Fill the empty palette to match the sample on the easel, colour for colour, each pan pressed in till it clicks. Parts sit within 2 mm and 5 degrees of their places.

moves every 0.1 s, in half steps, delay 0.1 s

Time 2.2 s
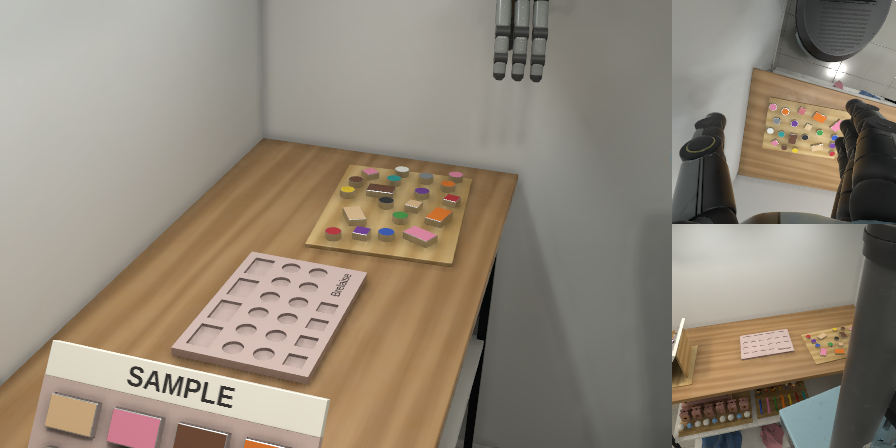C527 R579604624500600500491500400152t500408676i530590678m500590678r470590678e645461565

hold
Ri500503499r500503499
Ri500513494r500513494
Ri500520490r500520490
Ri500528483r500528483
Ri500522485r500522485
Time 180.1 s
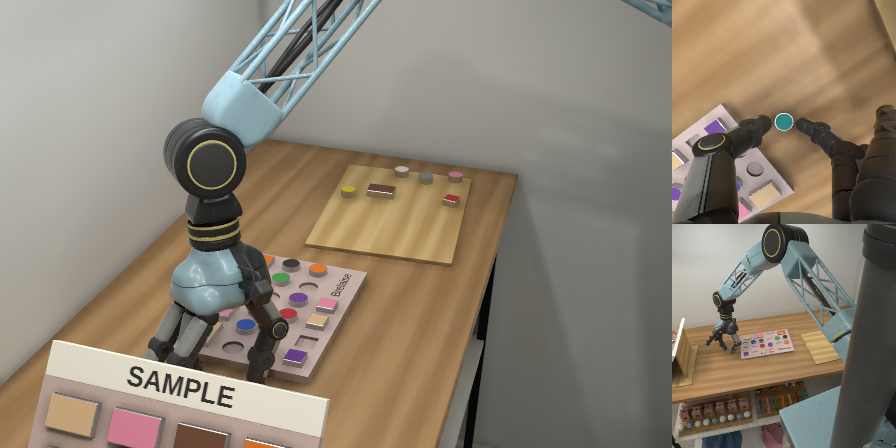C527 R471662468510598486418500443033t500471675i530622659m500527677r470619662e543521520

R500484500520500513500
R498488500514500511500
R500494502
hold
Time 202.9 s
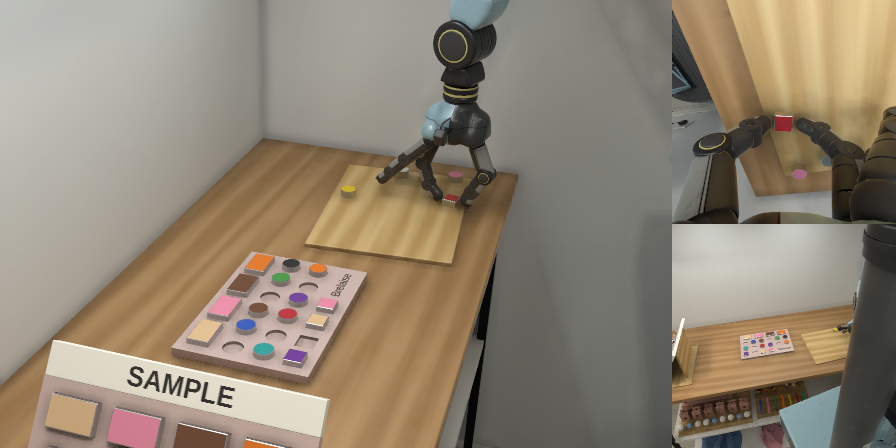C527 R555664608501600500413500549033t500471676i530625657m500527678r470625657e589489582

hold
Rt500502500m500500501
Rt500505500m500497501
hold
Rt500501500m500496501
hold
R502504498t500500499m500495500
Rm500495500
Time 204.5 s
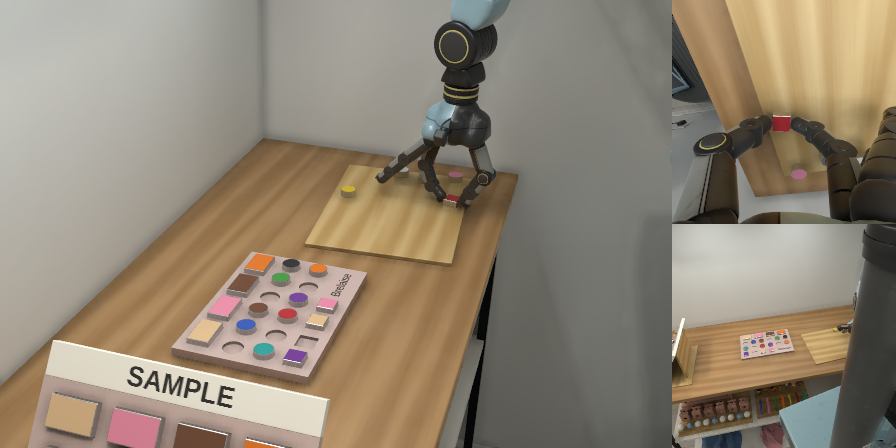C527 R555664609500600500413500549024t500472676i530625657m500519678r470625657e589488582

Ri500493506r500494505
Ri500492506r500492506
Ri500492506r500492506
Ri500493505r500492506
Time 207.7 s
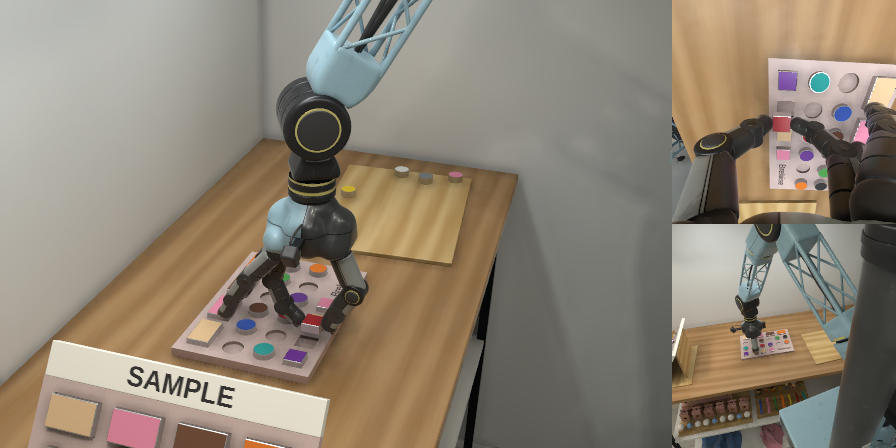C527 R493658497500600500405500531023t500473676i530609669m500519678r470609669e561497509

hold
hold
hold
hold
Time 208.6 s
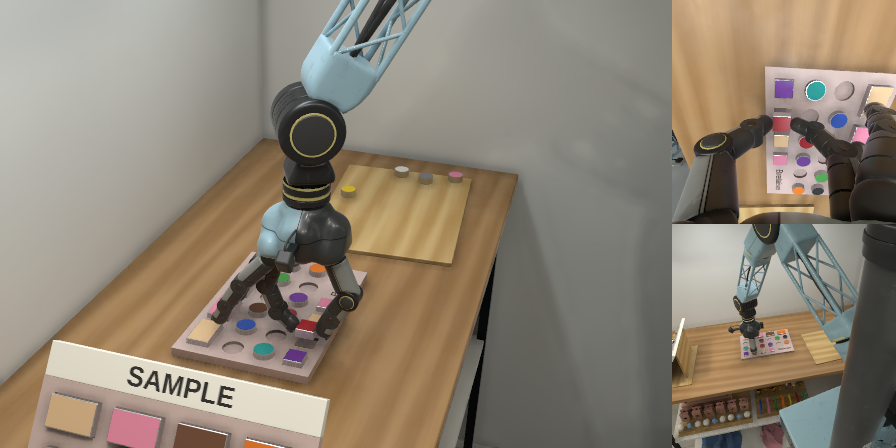C527 R492660495500600500405500530023t500473676i530609669m500519678r470609669e560498508

R498516502500500500500t500502500m500498500
Rt500501500m500499500
R500502500t500499500m500501500
hold
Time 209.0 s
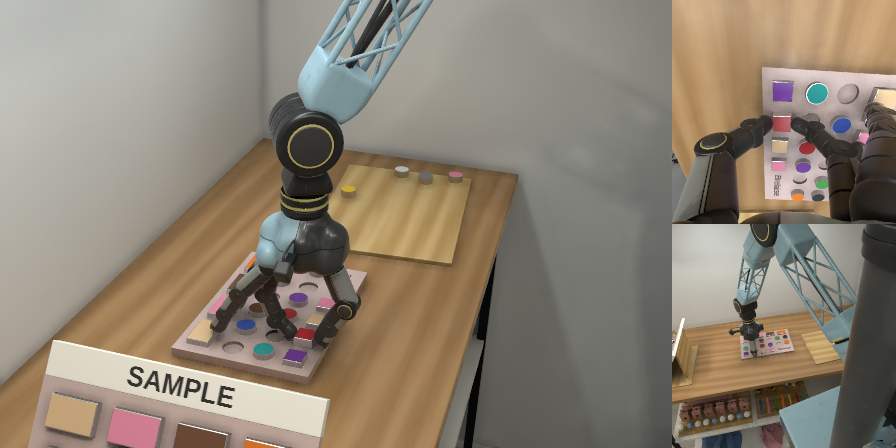C527 R492663495500600500405500530024t500473676i530609669m500519678r470609669e558500508

Rt500498500m500501500
Rt500498500m500501500
Rt500497500m500503500
Rt500498500
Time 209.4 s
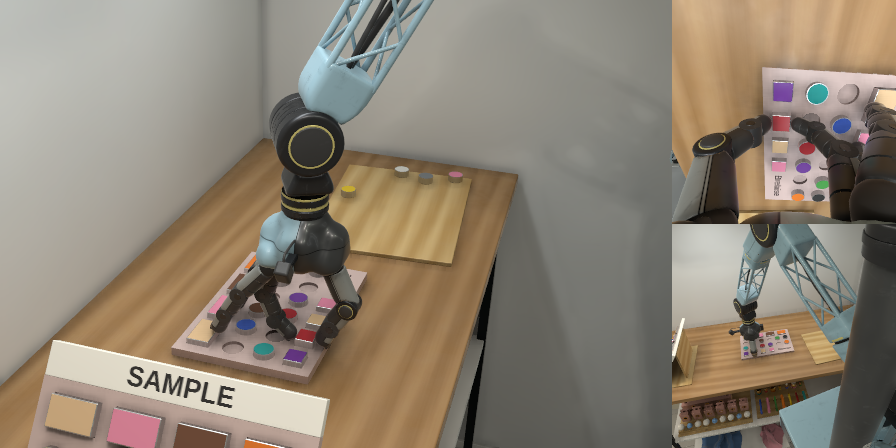C527 R492663495500600500405500530026t500471676i530609669m500520678r470609669e558500508

Rt500500499
Rt500502500m500502500
hold
Rt500502500
R500494500m500499500
R500486500m500499500
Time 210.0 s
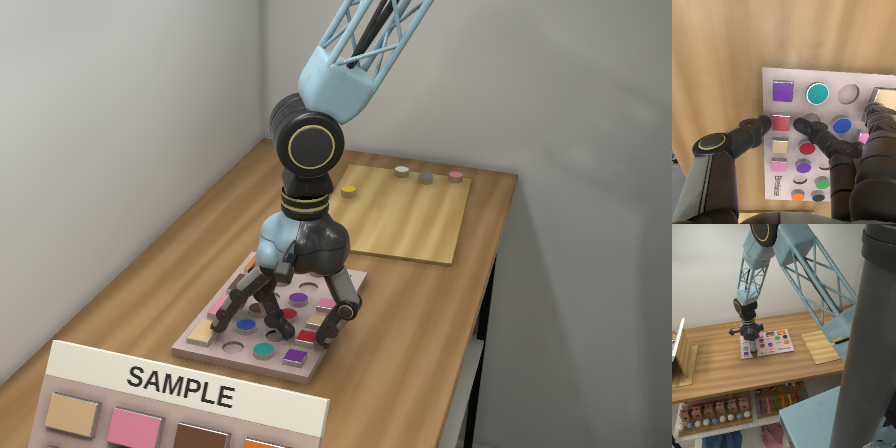C527 R492663495500600500405500530029t500471676i530609669m500523678r470609669e558500508

R511478498499500496500i500505497m500502500r500505497
R528478492496500489500i500510493m500503500r500510493
R532488491496500487500i500512491m500504500r500512491
R526508492497500491500i500510492r500510492
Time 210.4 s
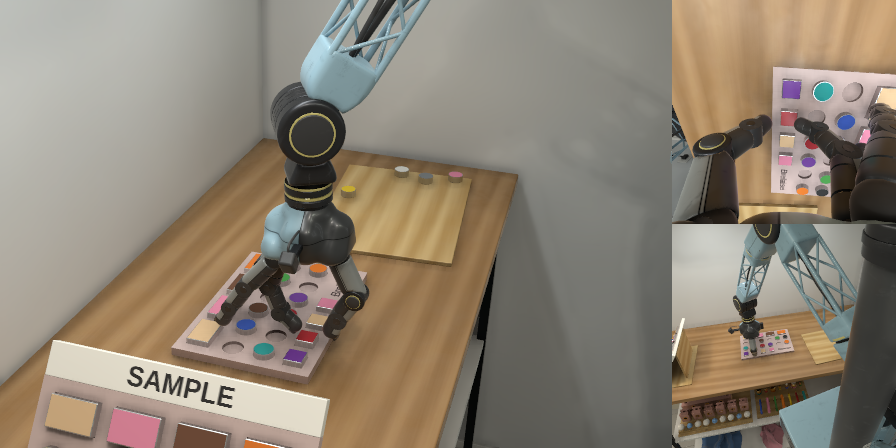C527 R495659494504600499405505530030t500472676i530615665m500525678r470615665e560498509

R515524494499500494500t500499500r500507494
R506526499i500504497
R504522501
Rm500501502
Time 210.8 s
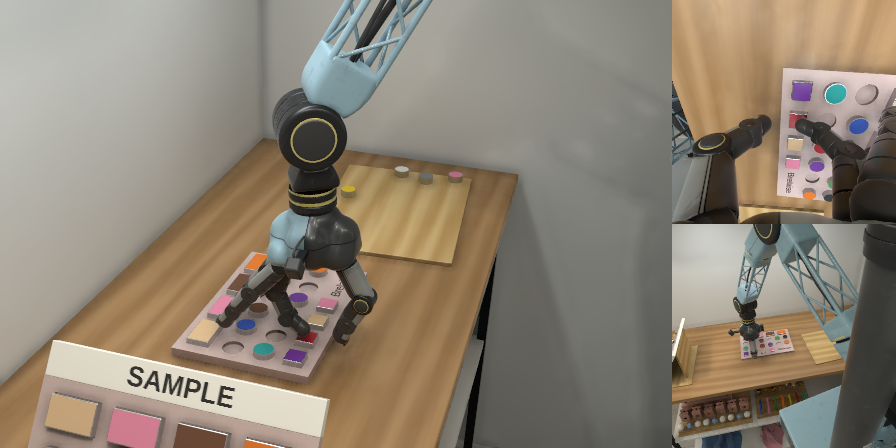C527 R497661494507600498405507530031t500471676i530624657m500525676r470624658e559499509

R506518499m500502503
Rm500503504
Rm500503505
R508510499t500502500m500502503r500499501
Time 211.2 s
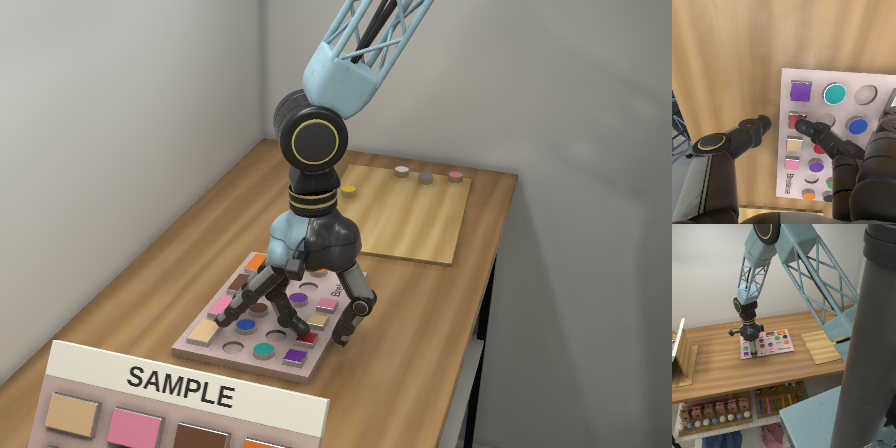C527 R497661494506600498405506530031t500471676i530624657m500525675r470624657e559499509

R508494499t500503500i500496503m500500502r500493505
R508486503500500500500t500499500i500500499m500503502r500501499
R507482509503500507500
R515482529502500511500i500503497
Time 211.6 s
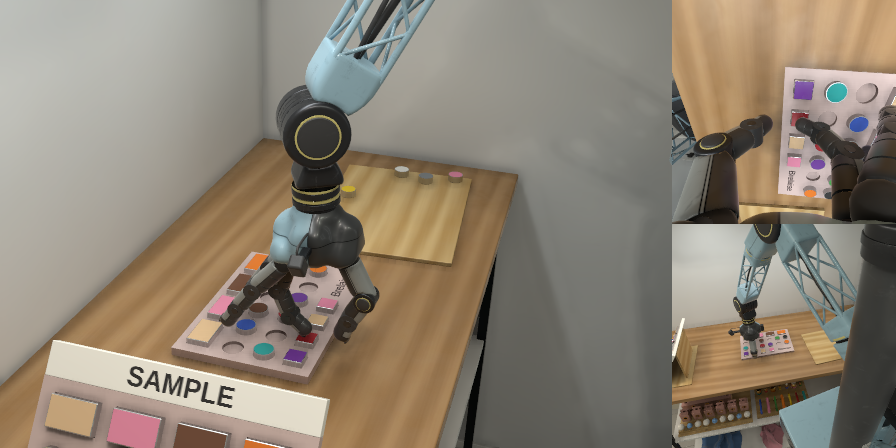C527 R498659494505600499405505530031t500472676i530622659m500526678r470622659e560498509

R528488561503498509500
R543492596
R552492616
R557494623
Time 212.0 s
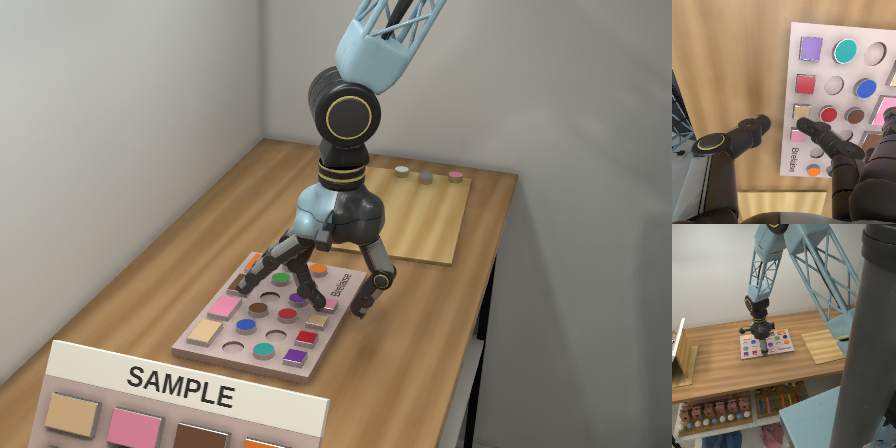C527 R504657508500600500404500529034t500470676i530625657m500528678r470625657e565491514

R556496625
R556498625
R556496627500500500500
R558498627
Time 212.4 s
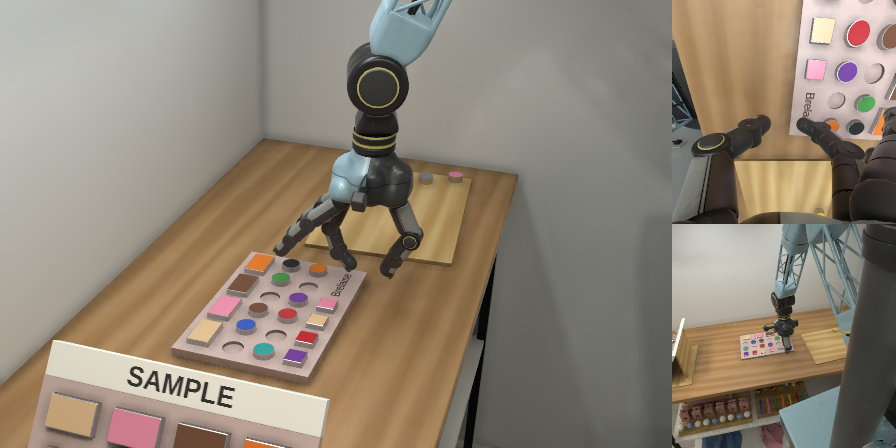C527 R516656534500600500404500529034t500470676i530624657m500528678r470625657e570486529

R558498627
R556500625500498498500
R558500625
R558502625e536498587
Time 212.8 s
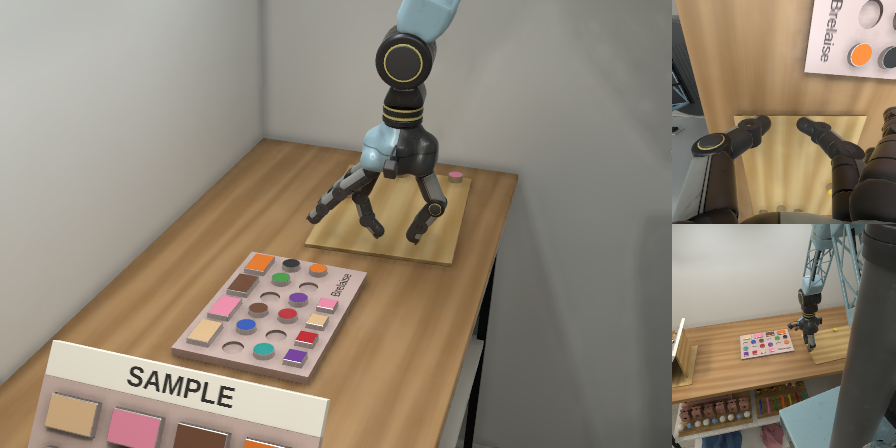C527 R527656560500600500404500528034t500470676i530624657m500528678r470625657e576483547

R556502625
R556502627
R556502627
R556504625500498500500
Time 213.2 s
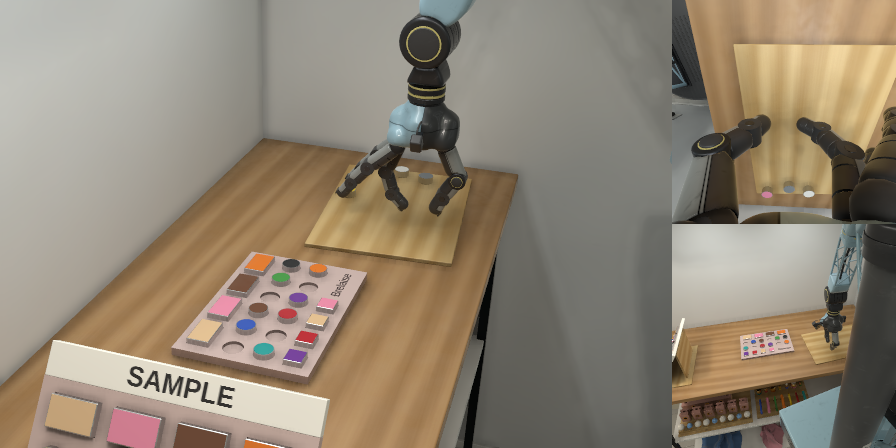C527 R539656586500600500404500528034t500470676i530624657m500528678r470625657e584483564

R556504625
R558504625
R556504625
R554506616
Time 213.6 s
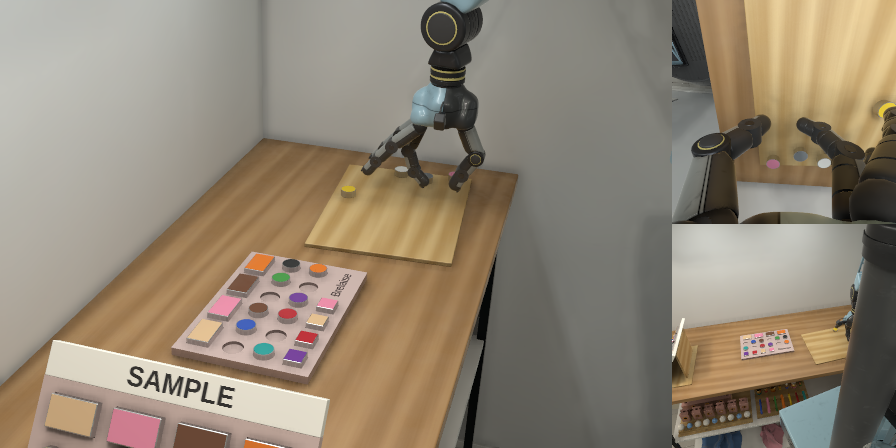C527 R550657612500600500404501527034t500470676i530624657m500528678r470625657e593485581

R545506605
R537504581
R527502557
R515502533
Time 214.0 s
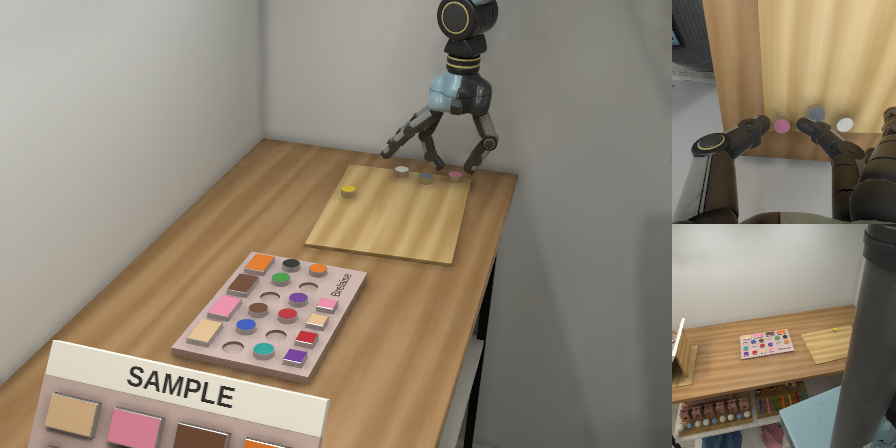C527 R559658632500600499404500527034t500470676i530624657m500528678r470625657e601489593

R506502515
hold
hold
hold
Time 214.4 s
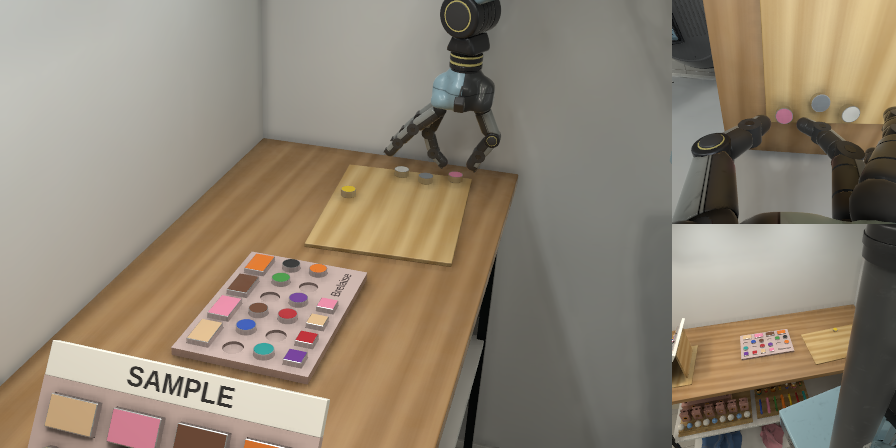C527 R560658635500600500404500527034t500470676i530624657m500528678r470625657e603490596

R500506498
R500512498
R500522500500498500500
R498528500
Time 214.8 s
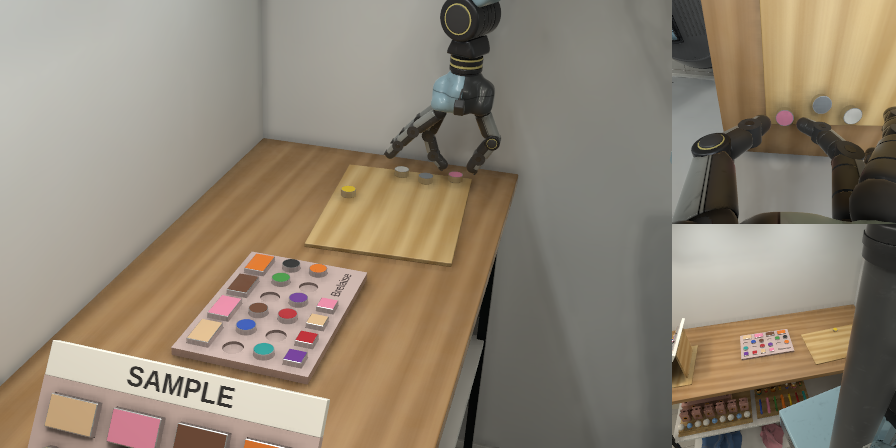C527 R561660635500600500404500527034t500470676i530624657m500528678r470625657e602490596

R498526500
R500518500
R500508500
hold
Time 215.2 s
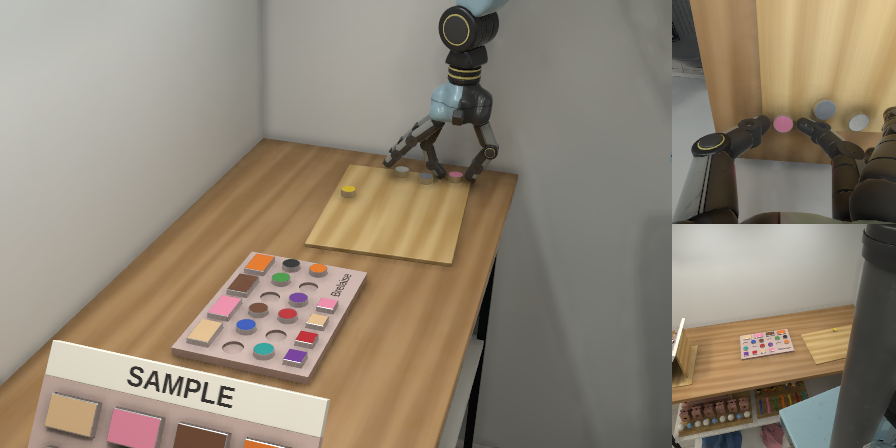C527 R560664635500600500403500526034t500470676i530624657m500527678r470625657e600493598

hold
Rt500501500m500499500
Rt500504500m500496500
hold
Rt500499500
Rt500499500m500496501
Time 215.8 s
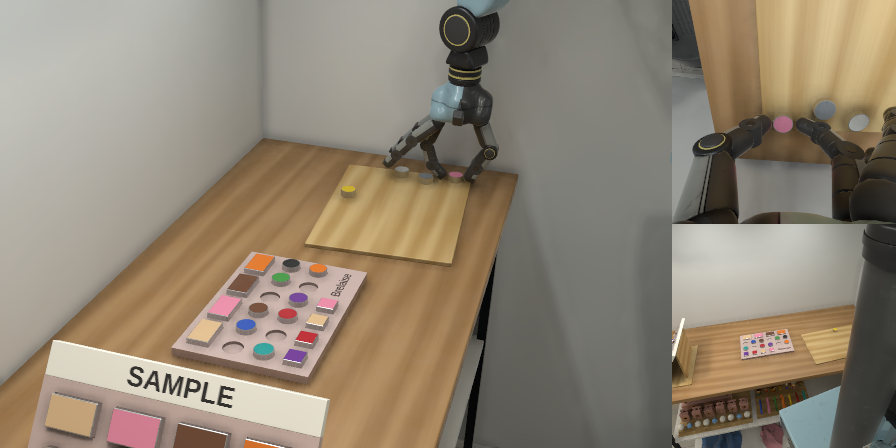C527 R560664635500600500403500526031t500471676i530624657m500526677r470625657e600494598

hold
Rm500496501
Rm500495500
hold
Rm500495500
Rm500495500
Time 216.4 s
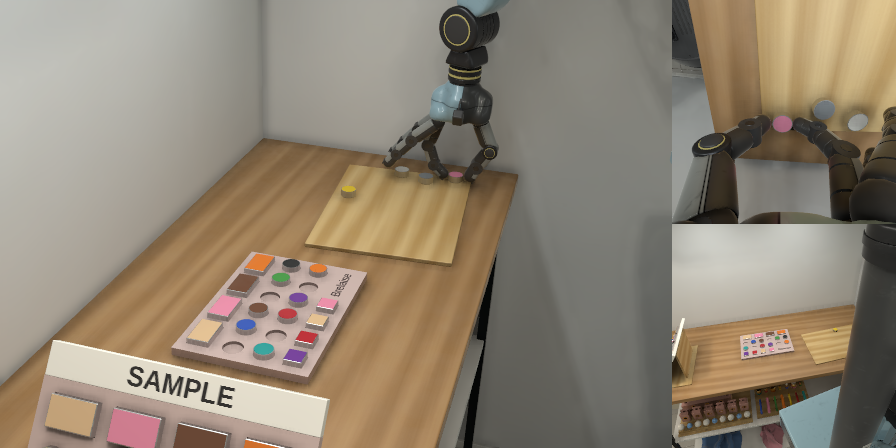C527 R560664635500600500403500526029t500470676i530624657m500522678r470625657e600493598

Rm500495500
Rm500495500
Rm500495500
Rt500503499i500499501m500497499r500499501
Rt500504499i500497503m500495498r500494506
Rt500505499i500495505r500493506
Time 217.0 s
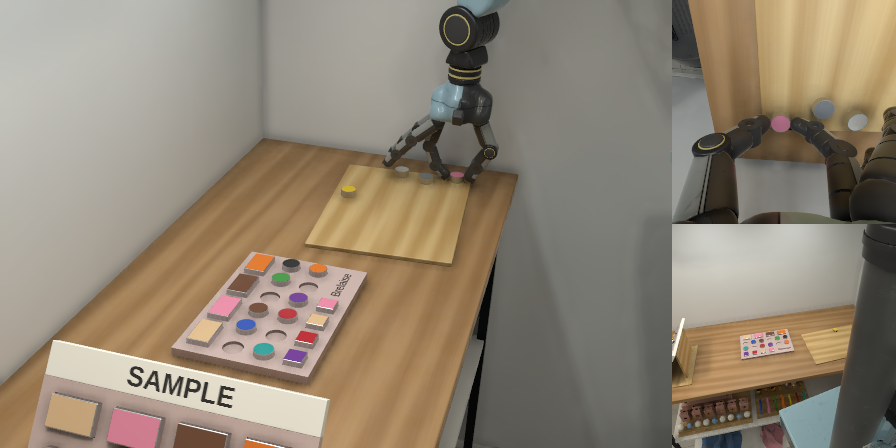C527 R560664635500600500403500526026t500470676i530624657m500519678r470625657e600493598

R502504498i500493505r500493506
Ri500492506r500494505
Ri500492506r500494505
Ri500495504r500496503
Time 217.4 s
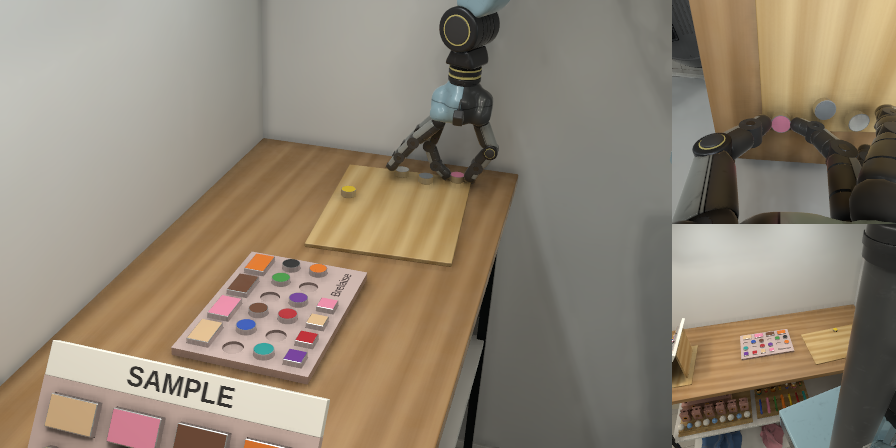C527 R560664635500600500403500526024t500471676i530617663m500519677r470617663e600494598

Ri500494504r500499500
R500498498i500495504r500501499
R500492498
R500482500
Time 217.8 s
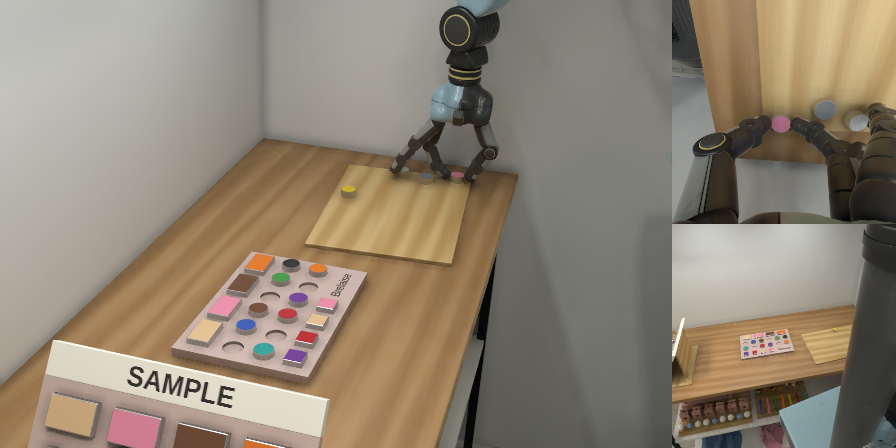C527 R560664635500600500403500526024t500471676i530610668m500519678r470610669e600493598

R500474500
R495474493i500501499
R487480482500496500500
R467488456500490500500
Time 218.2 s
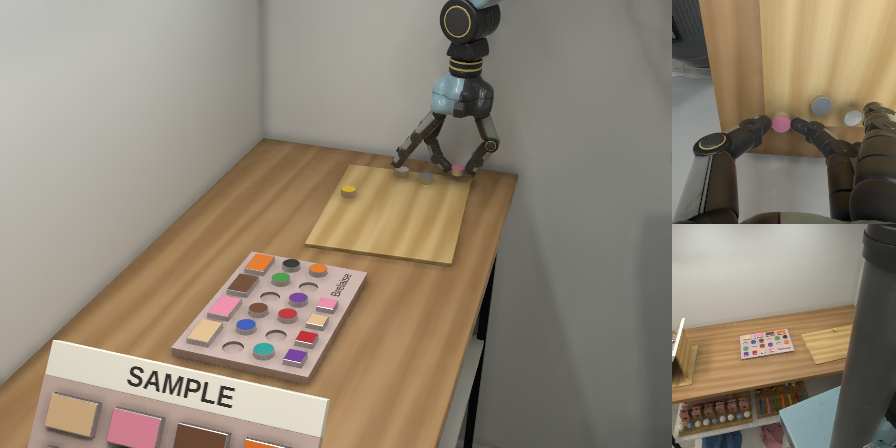C527 R560660634500600500403500526024t500471676i530609670m500519678r470611668e602491596

R449492431500486500500i500499500
R432498408500482500500
R424500396500478500500
R419500391500476500500
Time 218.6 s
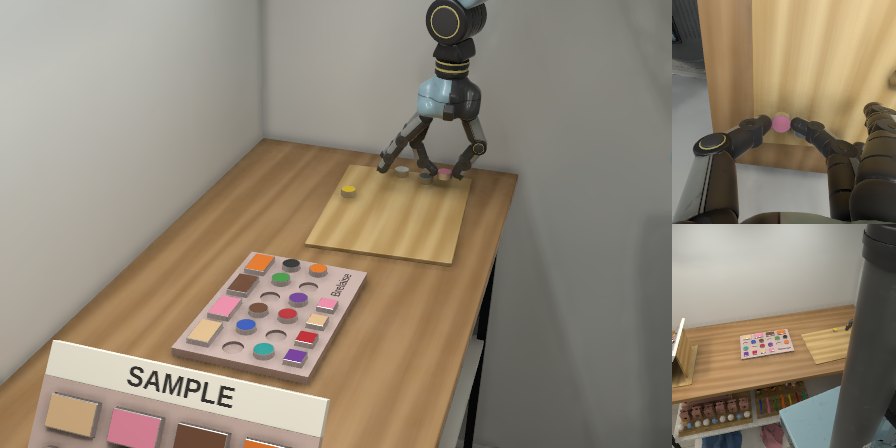C527 R551658622500600500401500517024t500472676i530608669m500519678r470611668e596488589

R419500391500476500500
R419500391500476500500
R419500391500476500500
R419500391500476500500
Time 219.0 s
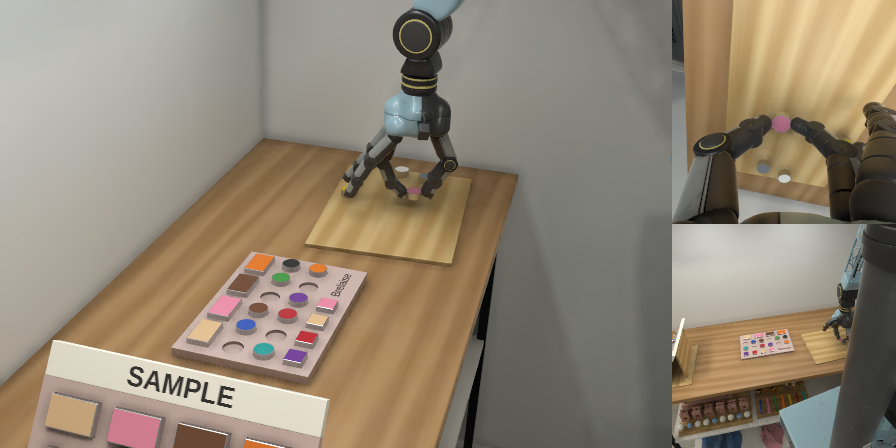C527 R534658599500600501400500500024t500472676i530608669m500519678r470611668e585488577

R419500391500476502500
R421500391498478502500
R421500391498478500500
R419500391500476500500
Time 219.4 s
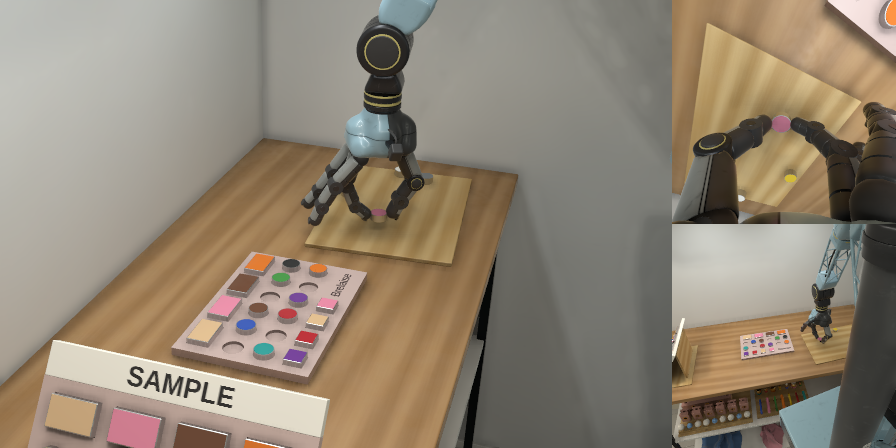C527 R518658577500600500401500483024t500472676i530608669m500519678r470611668e576490565

R419500389500476502500
R419500391500478502500e457524454
R418500393500478502500
R419502391500476502500
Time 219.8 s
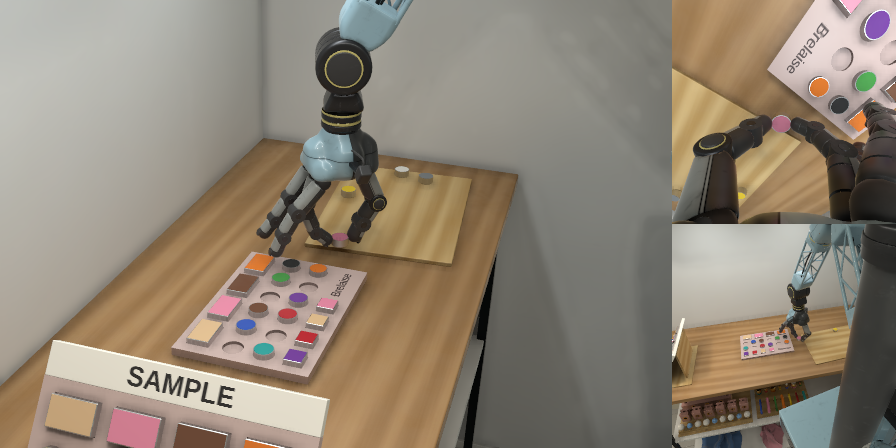C527 R501658554500600500405500467024t500472676i530608669m500519678r470611668e567494554

R422502394500476500500
R429500403500478500500
R437500416500482502500
R455500440500488502500
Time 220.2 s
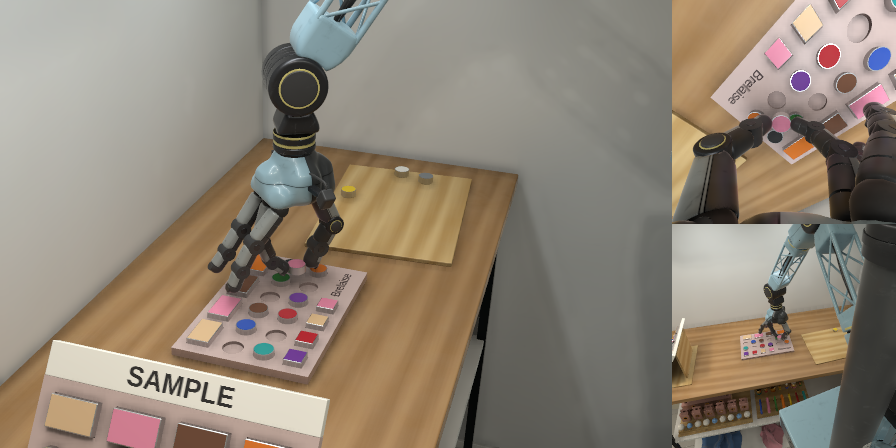C527 R485659532500600501412501452024t500472676i530608669m500519678r470611668e558501544

R472498463500492502500
R487500484
hold
hold
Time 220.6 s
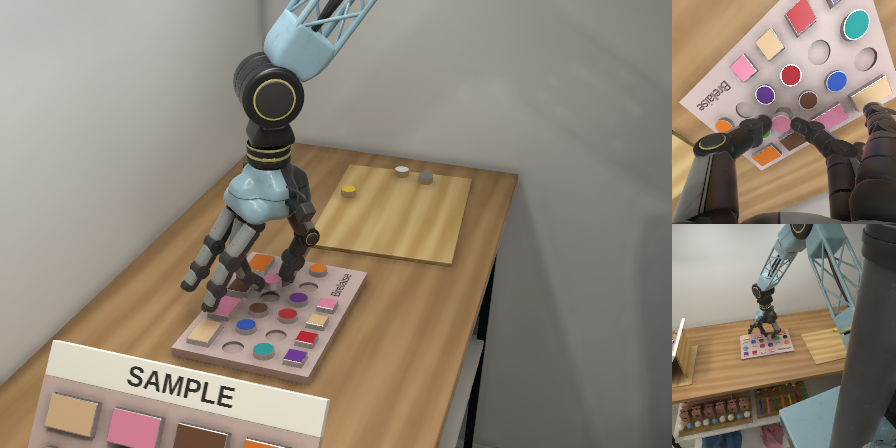C527 R478659523500600501416500446024t500472676i530608669m500519678r470611668e555504540

hold
hold
R498506500
R496514497
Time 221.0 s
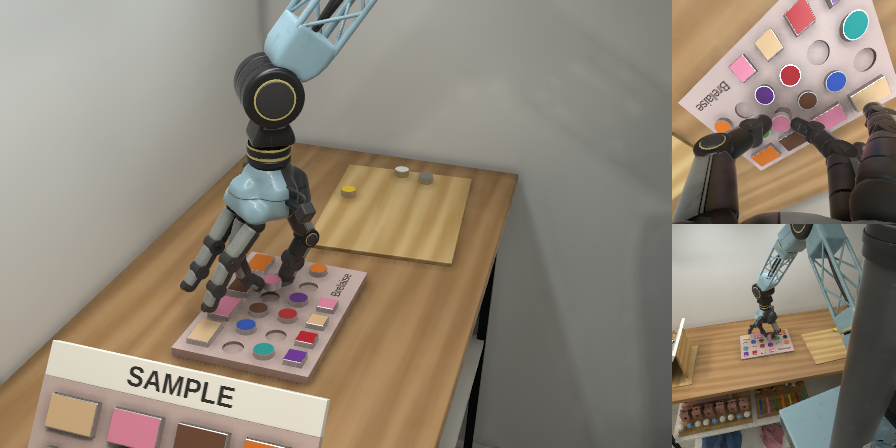C527 R478659523499600500415500447024t500472676i530608669m500519678r470611668e555504540

R496520497
R498520500500500498500t500502499m500496499r500503498
R500512500t500501500m500499500r500501499
Rt500499500m500501500r500501500
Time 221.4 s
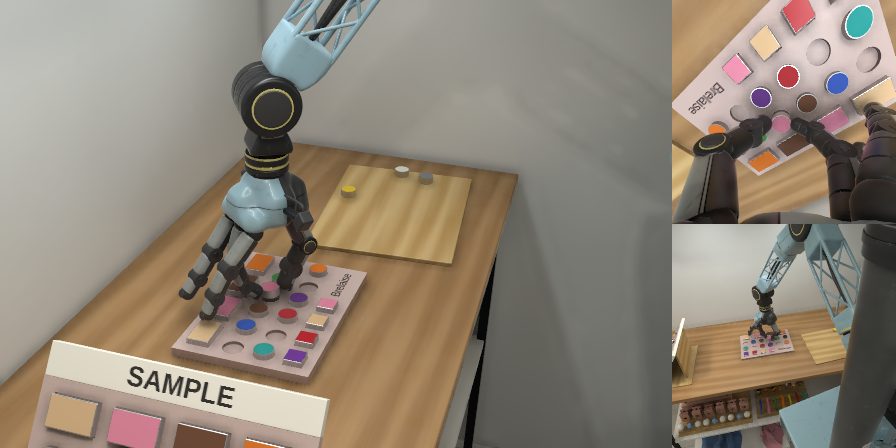C527 R478662523500600500416500447024t500472676i530608669m500519678r470611668e553507540

hold
Rt500499500m500501500
Rt500498500m500501500r500499501
Rt500497500m500503500
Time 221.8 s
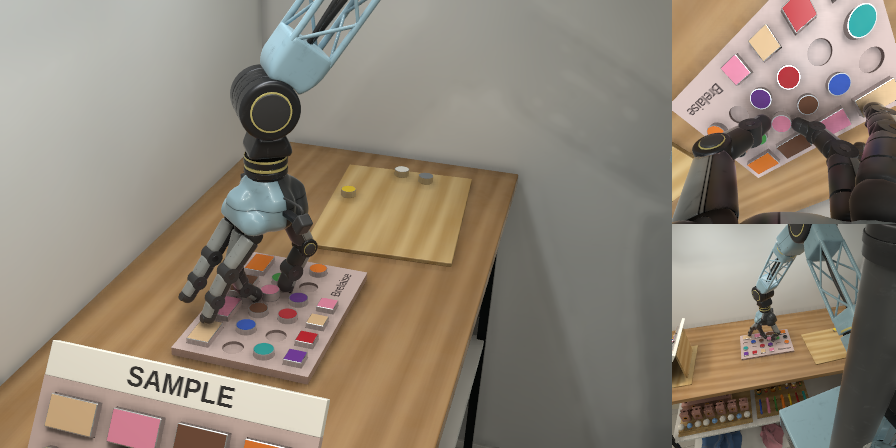C527 R478663523500600500415501447027t500470676i530608669m500520678r470611668e552507539

hold
Rt500499500i500508495m500505500r500507495
Rt500501500i500512492m500504500r500509493
Rt500502500i500512491m500504500
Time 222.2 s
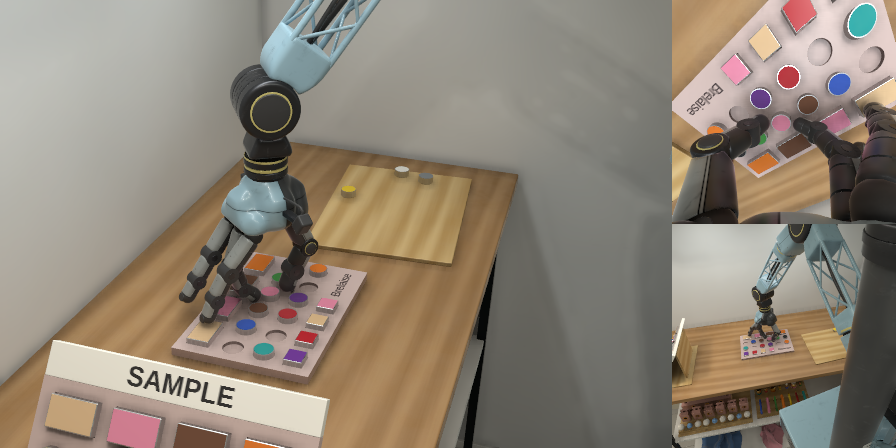C527 R478663523500600500415501447032t500468676i530609668m500523678r470612667e552507539

Rt500503500i500509493m500502500r500507494
Ri500506495r500505495
R500492500
R504482503r500504496
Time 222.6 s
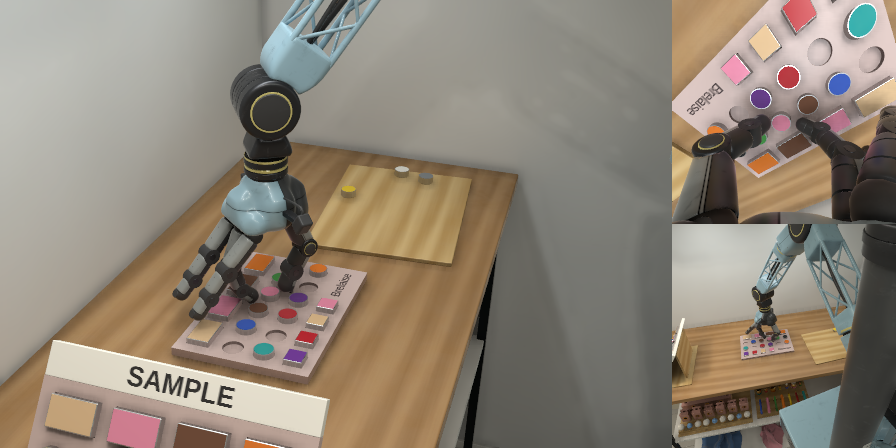C527 R478663523500600500415500447033t500470676i530623658m500527678r470621661e552507539

R516476511503500494500r500503497
R529482519506500491500r500503497
R527500519506500491500
R518516513505500493500r500503497
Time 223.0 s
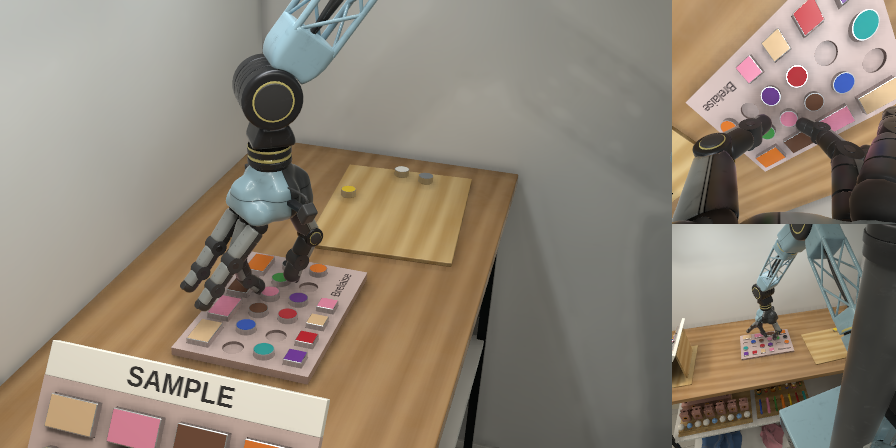C527 R481659525503600502416504447033t500471676i530624657m500527678r470618663e554504539

R509524506r500503497
R504522501
R506522501r500505496
R506520503m500502502r500506495
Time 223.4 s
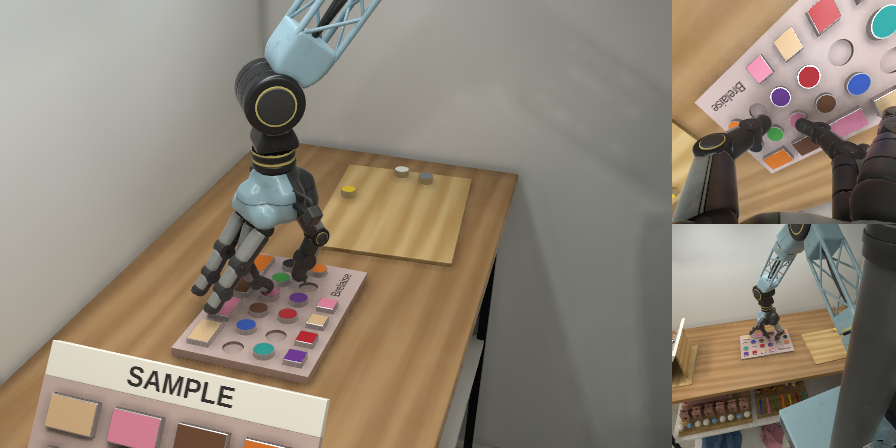C527 R483661526505600504416507447032t500471676i530624657m500526676r470615665e554505539

R506518503m500502503
Rm500503504r500505496
R506516503m500504503r500506495
R506504503t500503499i500497502m500500501r500503497
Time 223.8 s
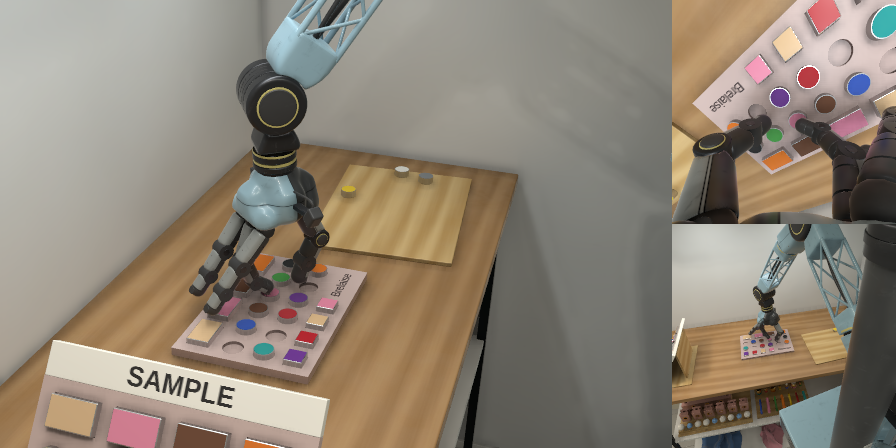C527 R483661526505600504416506446031t500471676i530624657m500525676r470619662e554505539

R506490503t500499500i500500499m500502503r500503497
R505484507498500502500t500499500i500501499m500502503r500503497
R506482515494500509500
R515484545494502509500m500499500
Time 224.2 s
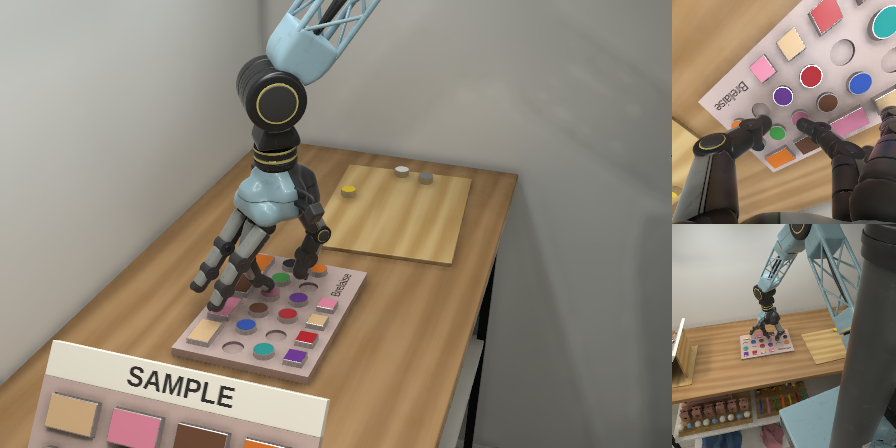C527 R483659527505600503416506447033t500471676i530623658m500528678r470621661e555504540

R524488577495502505500m500499499
R529490604r500504496
R535494621
R534494625500502500500
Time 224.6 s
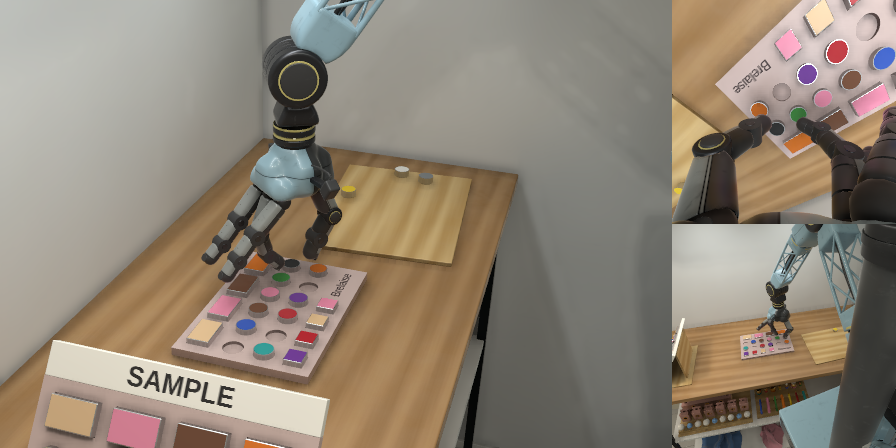C527 R488657541500600500415500447033t500471676i530625657m500527678r470622659e561499550

R536496628r500503497
R537498628500502500500
R537502628500502500500r500503497e534502575
R536504626e534506575
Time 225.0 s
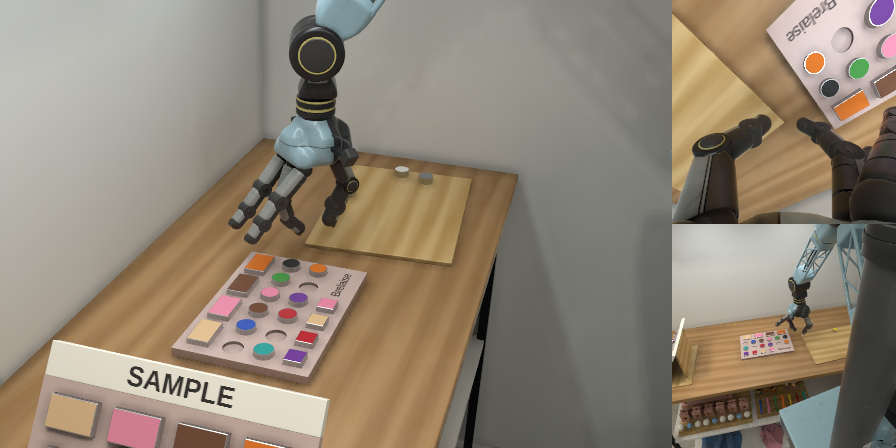C527 R495656567500600500415500448034t500471676i530625657m500527678r470622660e568497564

R536504626500504500500e533510570
R536506626e534510566
R536506626r500503497e532514564
R532508613e529516560
